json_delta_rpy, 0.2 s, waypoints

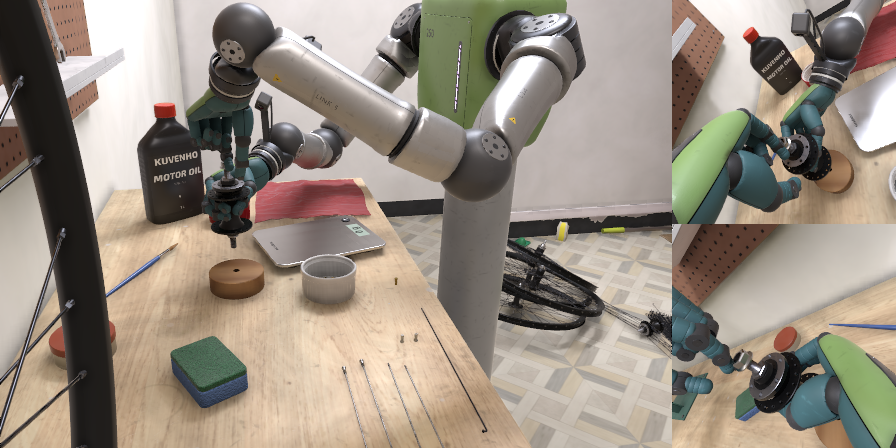R 594 197 143, 17 95 -26, 96 -22 -18, 2, tips 15 37 123, 23 52 124, 9 56 124, -10 43 55, -22 41 51. L 588 220 220, -2 -3 -100, -20 98 -2, 13, tips 15 -26 124, 15 -65 125, 6 -44 74, -10 -40 66, -21 -39 60. Camera 743 1043 469, -33 -86 -38, -93 36 0

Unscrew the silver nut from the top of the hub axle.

{"right": {"position": {"x": 0.0, "y": 0.5, "z": 0.6}, "rotation": {"roll": -0.2, "pitch": 0.1, "yaw": 0.1}, "grip": 0.00, "thumb": {"thumb_x": 6.5, "thumb_y": 24.2, "thumb_z": -10.9}, "index": {"index_x": -2.8, "index_y": -12.1, "index_z": -5.1}, "middle": {"middle_x": -4.0, "middle_y": -12.7, "middle_z": -7.3}, "ring": {"ring_x": -0.1, "ring_y": 0.2, "ring_z": -0.2}, "little": {"little_x": 0.4, "little_y": 0.0, "little_z": 0.1}}, "left": {"position": {"x": -8.5, "y": -7.1, "z": 0.7}, "rotation": {"roll": 0.0, "pitch": 0.0, "yaw": -0.1}, "grip": 0.14, "thumb": {"thumb_x": 0.1, "thumb_y": 0.0, "thumb_z": 0.0}, "index": {"index_x": -0.3, "index_y": -0.5, "index_z": 0.3}, "middle": {"middle_x": -0.4, "middle_y": -0.2, "middle_z": -0.7}, "ring": {"ring_x": 0.0, "ring_y": -0.1, "ring_z": 0.1}, "little": {"little_x": 0.4, "little_y": 0.1, "little_z": -0.8}}}
